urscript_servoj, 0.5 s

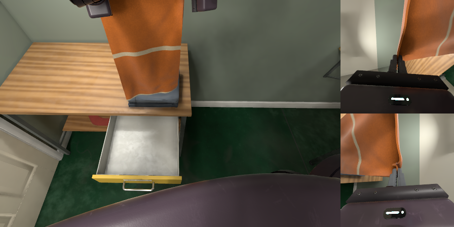R joints 130 61 -118 110 -32 -11 37, 652 -193 1360, 84 34 -42, 44 0 90, 3. L joints 132 17 -113 97 -63 -25 78, 652 30 1380, 90 1 -43, -43 1 -90, 3. Torso joints 878. Base. Head -14 57. Camera 123 -25 1575, 52 -13 -84, -25 -97 0
servoj([2.2632, 1.0587, -2.0558, 1.9173, -0.5663, -0.1912, 0.6445]) # right
rq_move(249) # right
servoj([2.3087, 0.3050, -1.9672, 1.7016, -1.1074, -0.4310, 1.3691]) # left
rq_move(248) # left
set_torso([0.878])
set_base([0.000, 0.000, 0.0000])
set_head([-0.2515, 0.9995])

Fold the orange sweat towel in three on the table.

servoj([2.2631, 1.0602, -2.0563, 1.9178, -0.5658, -0.1932, 0.6443]) # right
servoj([2.3083, 0.3038, -1.9676, 1.7016, -1.1073, -0.4332, 1.3693]) # left
rq_move(251) # left
set_base([0.022, 0.101, -0.0495])
set_head([-0.2519, 0.9983])
